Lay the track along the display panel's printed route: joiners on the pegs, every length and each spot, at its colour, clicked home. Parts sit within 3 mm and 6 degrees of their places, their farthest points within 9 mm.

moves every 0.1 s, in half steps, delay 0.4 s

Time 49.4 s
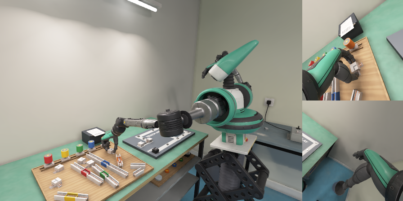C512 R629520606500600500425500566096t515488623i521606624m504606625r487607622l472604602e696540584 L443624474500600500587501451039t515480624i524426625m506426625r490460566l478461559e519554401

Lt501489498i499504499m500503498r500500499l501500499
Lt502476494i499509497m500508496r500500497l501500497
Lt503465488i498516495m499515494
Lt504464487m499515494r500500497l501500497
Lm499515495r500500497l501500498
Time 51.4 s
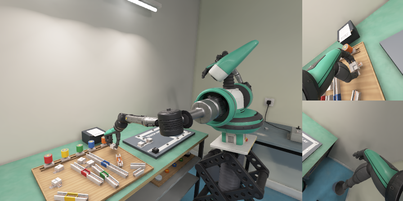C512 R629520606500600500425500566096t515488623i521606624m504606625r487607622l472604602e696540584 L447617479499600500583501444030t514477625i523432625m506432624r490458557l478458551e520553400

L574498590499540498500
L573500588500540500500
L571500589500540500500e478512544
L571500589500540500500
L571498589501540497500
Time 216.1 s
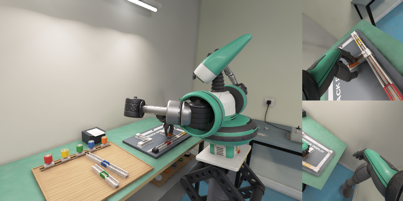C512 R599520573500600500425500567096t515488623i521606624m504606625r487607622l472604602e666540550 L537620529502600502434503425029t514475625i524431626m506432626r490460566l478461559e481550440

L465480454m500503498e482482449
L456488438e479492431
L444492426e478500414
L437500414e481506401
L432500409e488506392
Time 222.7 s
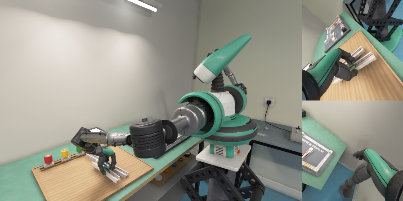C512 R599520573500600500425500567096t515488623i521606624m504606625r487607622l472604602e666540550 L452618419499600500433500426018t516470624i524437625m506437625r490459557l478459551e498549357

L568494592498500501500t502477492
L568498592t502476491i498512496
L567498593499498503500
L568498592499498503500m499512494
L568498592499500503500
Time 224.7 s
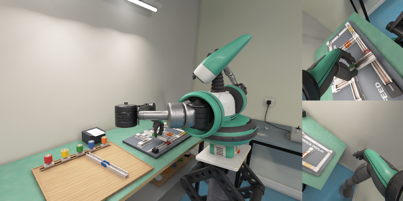C512 R599520573500600500425500567096t515488623i521606624m504606625r487607622l472604602e666540550 L517612507491599493434489426018t516471624i524437625m506438625r490457556l478459551e475551413

L567500593e552500604
L565498594500498504500
L565500594
L567498593
L567498593501500502500
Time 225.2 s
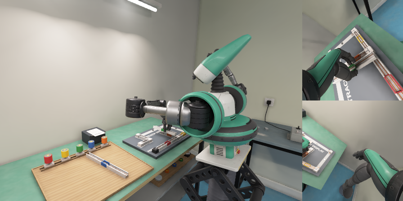C512 R599521573500600500425500567096t515488623i521606624m504606625r487607622l472604602e666540551 L534612530489599491435486426018t515470624i524437625m505437625r490457556l478459551e482550442

L563498590500500504500e594522577
L557500582e597520567
L548502571
L535504555501500502500
L526508539
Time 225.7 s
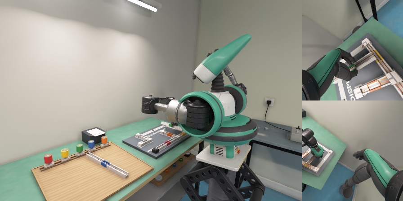C512 R599520573500600500425500567096t515488623i521606624m504606625r487607622l472604602e666540550 L551612554487599489436483425018t515470624i524437625m506437625r490457556l478459551e500552466

L512510523
L503508512
L497506503
hold
hold
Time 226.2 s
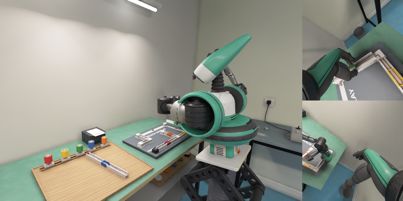C512 R599520573500600500425500567096t515488623i521606624m504606625r487607622l472604602e666540550 L562613568485598488436481426018t515470624i524437625m506437625r490457556l478459551e522555479

hold
L499512498502500504500
L499522498504502505500
L500522496504502505500
L502510495
L503504497
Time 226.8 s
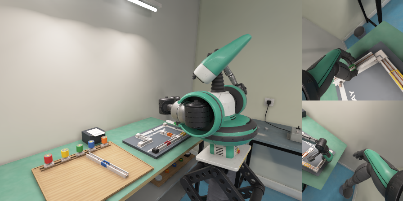C512 R599520573500600500425500567096t515488623i521606624m504606625r487607622l472604602e666540550 L562614569485598489436482425018t515470624i524437625m506437625r490457556l478459551e524556479

L502502499499500498500
L502504499496500495500
L499506498492500492500e512518502
hold
hold
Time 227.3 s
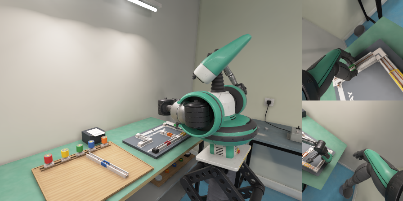C512 R599520573500600500425500567096t515488623i521606624m504606625r487607622l472604602e666540550 L562618569482598491436482425018t515470624i524437625m505437625r490457556l478459551e523557479

hold
hold
hold
L502500499
hold
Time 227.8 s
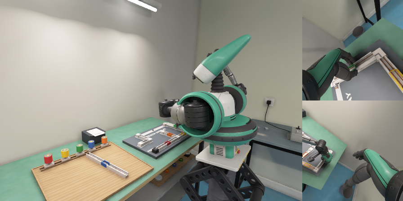C512 R599521573500600500425500567096t515488623i521606624m504606625r487607622l472604602e666540551 L562619568486598487435481426018t515470624i524437625m505437625r490457556l478459551e525560479

hold
L504496498
L504494498
L504492498
L504490498
L504488498
L501486497t503476492m500511495
L499486498499500498500
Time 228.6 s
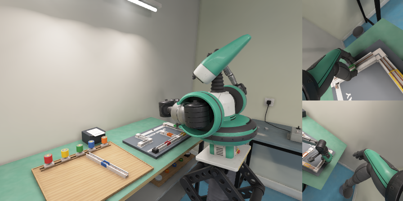C512 R599520573500600500425500567096t515488623i521606624m504606625r487607622l472604602e666540551 L562619569486598488435481426018t515470624i524437625m505437625r490457556l478459551e525560479

L497488499
L497492499
hold
Lt502477492
hold
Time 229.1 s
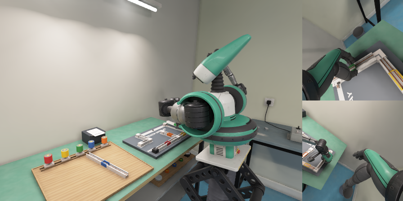C512 R599520573500600500425500567096t515488623i521606624m504606625r487607622l472604602e666540551 L562617568486598488435482426018t515470624i524437625m506437625r490457556l478459551e524559479

hold
hold
hold
L500496500497500499500
hold
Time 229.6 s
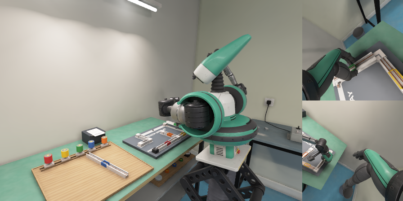C512 R599520573500600500425500567096t515488623i521606624m504606625r487607622l472604602e666540551 L562616568487598487435482426018t515470624i524437625m506437625r490457556l478459551e524558479

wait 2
Le497492499
L502498499502500499500
L502494499
L502492499
L500488500
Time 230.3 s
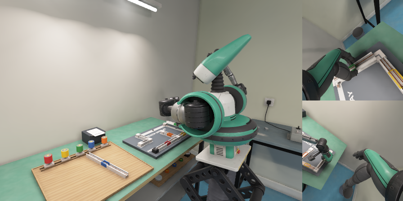C512 R599520573500600500425500567096t515488623i521606624m504606625r487607622l472604602e666540551 L562615568487598486435481426018t515470624i524437625m506437625r490457556l478459551e525558479

L500488500t503478492m500510496
L500488500501500502500
L500490500
L500494500503500503500
L501496502503500503500
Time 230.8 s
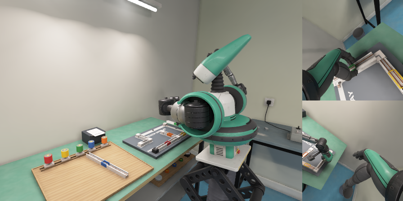C512 R599520573500600500425500567096t515488623i521606624m504606625r487607622l472604602e666540551 L562614568488598487435482426018t515470624i524437625m506437625r490457556l478459551e524557479

L501498502503500503500
L501498502502500504500
hold
L500498500
hold
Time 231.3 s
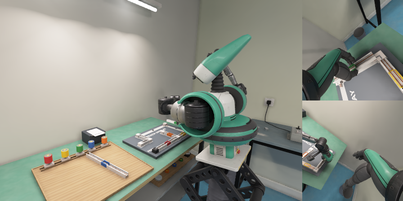C512 R599520573500600500425500567096t515488623i521606624m504606625r487607622l472604602e666540551 L562612569486598488435482426018t516470624i524437625m506437625r490457556l478459551e523556479

hold
L500498500
hold
L500502500501500502500
L497506499
L497506499
hold
L500500500
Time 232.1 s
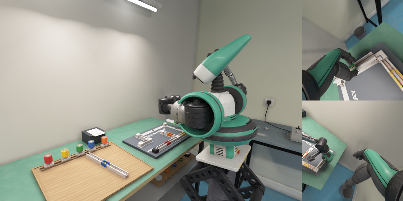C512 R599520573500600500425500567096t515488623i521606624m504606625r487607622l472604602e666540551 L562612569484598489436481426018t516470624i524437625m506437625r490457556l478459551e524555479

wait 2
L502496499
L504494498
L504492498
L502490499
L500488500
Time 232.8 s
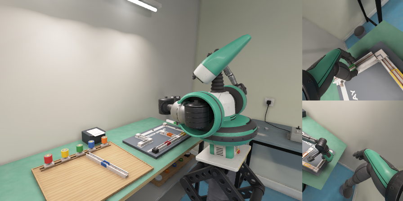C512 R599520573500600500425500567096t515488623i521606624m504606625r487607622l472604602e666540551 L562613569483598489436481426018t516470624i524437625m506437625r490457556l478459551e524556479

L500488500498502501500
L500492500
L500494500
hold
L499496498499500498500
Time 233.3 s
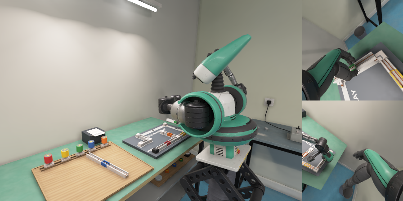C512 R599520573500600500425500567096t515488623i521606624m504606625r487607622l472604602e666540551 L562611569484598489436481426018t516470624i524437625m506437625r490457556l478459551e524555479

L499498498
hold
hold
hold
L499504498499498498500e500494500
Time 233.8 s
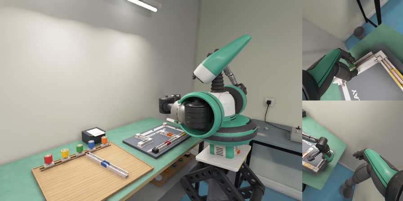C512 R599520573500600500425500567096t515488623i521606624m504606625r487607622l472604602e666540551 L562610569484598488435481427018t516470624i524437625m506437625r490457556l478459551e524555480

Le500492500
L497502499
hold
hold
hold
L502496499
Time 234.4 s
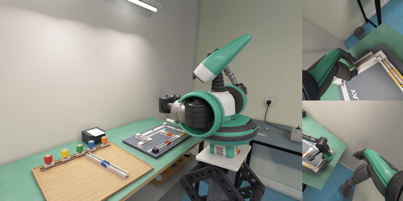C512 R599520573500600500425500567096t515488623i521606624m504606625r487607622l472604602e666540550 L562611569485598488435481426018t516470624i524437625m506437625r490457556l478459551e524554480

L504494498
L504492498
L502490499
L500488500
L500488500
L500488500
L498490501
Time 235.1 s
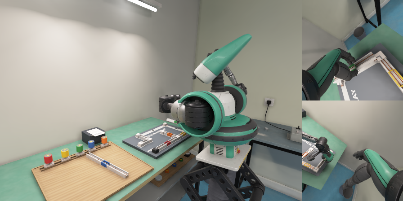C512 R599520573500600500425500567096t515488623i521606624m504606625r487607622l472604602e666540550 L563610569485598488435481426018t516470624i524437625m506437625r490457556l478459551e524553480

hold
hold
L498498501501500502500e501490502
hold
L497496499501500502500
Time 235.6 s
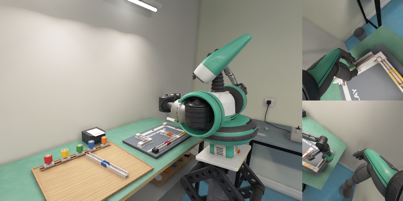C512 R599520573500600500425500567096t515488623i521606624m504606625r487607622l472604602e666540550 L563608569485598488435481426018t516470624i524437625m506437625r490457556l478459551e524552480

L499498498
Le501508502
hold
hold
hold
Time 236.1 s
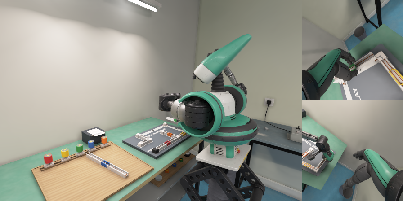C512 R599520573500600500425500567096t515488623i521606624m504606625r487607622l472604602e666540550 L562608569484598488436480426018t516470624i524437625m506437625r490457556l478459551e524551480

L500526500506502498500
L499552498509502496500
L499556498510502498500
L499536498507500501500
L503518497503500503500
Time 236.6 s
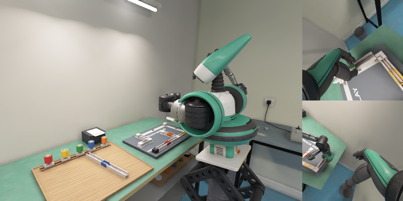C512 R599520573500600500425500567096t515488623i521606624m504606625r487607622l472604602e666540550 L562607569484598488436480426018t516470624i524437625m506437625r490457556l478459551e524552480

L505508496503500503500
L505504496501500502500
L501504497499500498500
L502504499495500493500
L500508500492500492500
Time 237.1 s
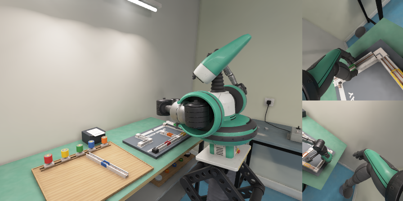C512 R599520573500600500425500567096t515488623i521606624m504606625r487607622l472604602e666540550 L562617569484599494435485426018t516470624i524437625m506437625r490457556l478459551e521558478

L498512501493500494500
L497514499496500495500
L497510497
L496504495
L495502493503500497500
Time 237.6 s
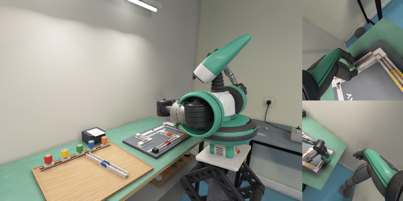C512 R599520573500600500425500567096t515488623i521606624m504606625r487607622l472604602e666540550 L562619569487599492435485426018t516470624i524437625m506437626r490457556l478459551e522559478

L494502492508500494500
L494504492511500491500
L494506492512500488500
L497506493t502478492i498513495m499511495
L498504494503500497500
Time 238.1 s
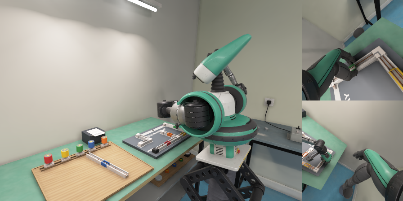C512 R599520573500600500425500567096t515488623i521606624m504606625r487607622l472604602e666540550 L561621568489599491434486426018t516470624i524437625m506437625r490457556l478459551e521561478

hold
L498504496t503475491i497515495m500513495
Lt503473490i497516495
Lt502486496i499508498m500507498
Lt500501500i501500500m499500500
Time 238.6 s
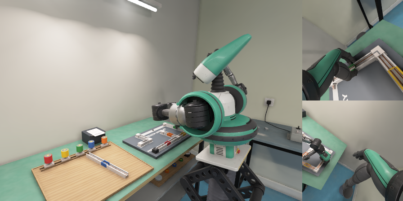C512 R599520573500600500425500567096t515488623i521606624m504606625r487607622l472604602e666540550 L561622568496600499434497425018t515470624i524437625m506437625r490457556l478459551e515564474

Li501499500m499499500
Lt500502500i500499500m499499500
Lt500502500i500498500m500498500
Lt500503500i500498499m500498499
Lt500503500i500497499m500497499
hold
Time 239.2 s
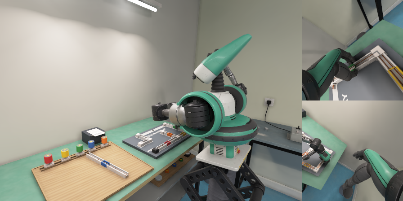C512 R599520573500600500425500567096t515488623i521606624m504606625r487607622l472604602e666540550 L561622568497600499434497425021t515471624i524435626m506435626r490457556l478459551e515564474

L500496500i500499500m500499500
L501488502r500502503l500501502
L501480502l500502505e497484503
L503474501r500502507l500501504
L497476499r500500504
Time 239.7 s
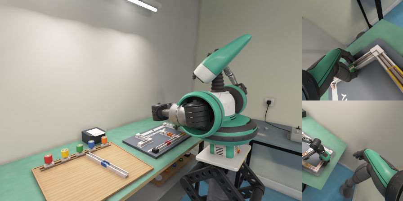C512 R599520573500600500425500567096t515488623i521606624m504606625r487607622l472604602e666540550 L561623567496600499434496425028t515475624i524432625m506431625r490457556l478459551e515564474

L490480498501500497500r500500503l501500502
L479488496502500495500r500500502
L468494492502500495500r500500502l500500502
L466502491502500495500r500500502l500500502
L473508494502500495500r500500502
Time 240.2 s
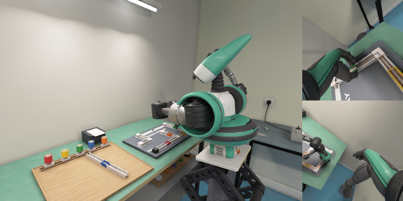C512 R599520573500600500425500567096t515488623i521606624m504606625r487607622l472604602e666540550 L561618567496600499434496425029t515475624i524431625m506431625r490459562l478460556e514561474

L488514497
L497516497r500501501l501500501
L499518498
L498522496
L498528494i499500501m501499501
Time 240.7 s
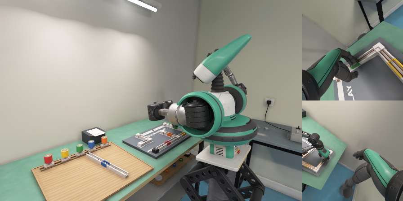C512 R599520573500600500425500567096t515488623i521606624m504606625r487607622l472604602e666540550 L554617566500600501434501425029t515475624i524431625m506431625r490459565l478460558e508563471

L495536493
L494540492
L491542489
L491542489
Lm501498502
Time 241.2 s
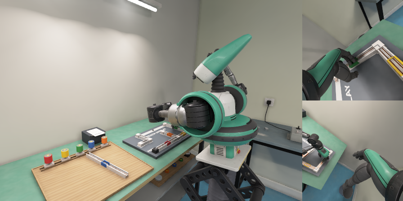C512 R599520572500600500425500567096t515488623i521606624m504606625r487607622l472604602e666540550 L554620566502600502434503425028t515475624i524431625m506432624r490460566l479460559e508565470

Lm501498503
Li500502500
Lm502499503
L494538492
L498520496
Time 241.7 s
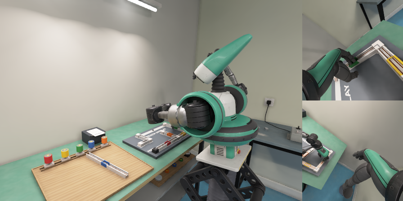C512 R599520572500600500425500567096t515488623i521606624m504606625r487607622l472604602e666540550 L554620566504600505434506425029t515475624i524430626m506431624r490460566l479460559e507566468

L503500501i499504499e513480516
L503494503
L503490501
L501482497
L497472493t500503500i499500500m500496499
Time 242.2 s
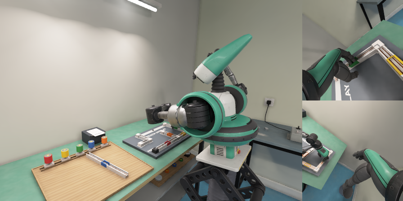C512 R599520572500600500425500567096t515488623i521606624m504606625r487607622l472604602e666540550 L553620566503600505434506425030t515475624i524429626m507430626r490460566l479460559e507566468

L487468484498500501500t500504500i500496500m499497498
L475472474i500495500
L462480458
L449488443500498500500
L439496429e431494432
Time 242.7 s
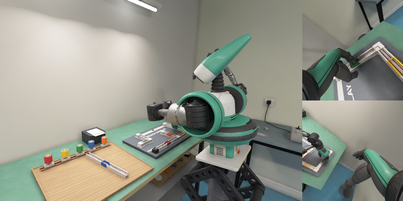C512 R599520573500600500425500567096t515488623i521606624m504606625r487607622l472604602e666540550 L554616565501600501434501425029t515475624i523433625m508430627r490460566l479460559e507562470

L430498419e431494421
L425500413497498499500e434498413
L423500413e441500408
L423502413497498499500
L423500413500498500500
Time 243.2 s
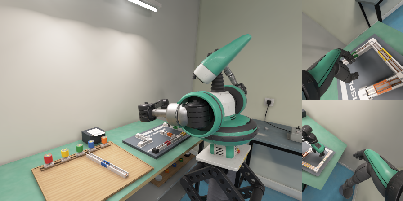C512 R599520573500600500425500567096t515488623i521606624m504606625r487607622l472604602e666540550 L543612554500600501434501425036t515479624i523428625m507427625r490460566l479460559e494560459

L424500411500498500500
L424500411497498499500e472496401
L423500413497498499500e480492404
L423500413e488492403
L423500413500498500500e495494402
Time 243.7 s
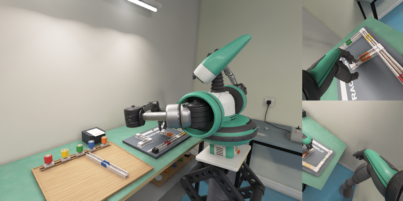C512 R599520573500600500425500567096t515488623i521606624m504606625r487607622l472604602e666540550 L524612532500600501436501423036t515479624i523428625m507427625r490460566l479460559e480560435

L423500413
L425502413497498499500
L423500413497498499500
L423500413
L423500413500498500500
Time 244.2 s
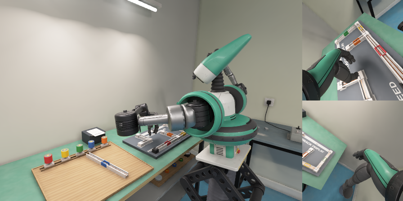C512 R599520573500600500425500567096t515488623i521606624m504606625r487607622l472604602e666540550 L505612510500600502437501422036t515479624i523428625m507427625r490460566l479460559e475559410

L425500413500496500500e521482432
L425500413
L423500413498498501500
L423502413
L423500413498498501500
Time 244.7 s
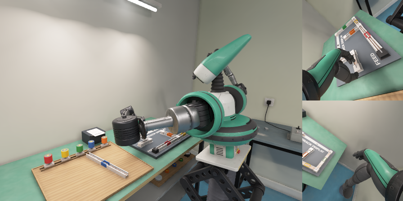C512 R599520573500600500425500567096t515488623i521606624m504606625r487607622l472604602e666540550 L485612488500600501439501421036t515479624i523428625m507427625r490460566l479460559e479558388

L426500414
L426500414500498500500
L427500416499498498500
L432502425
L443506433498498501500
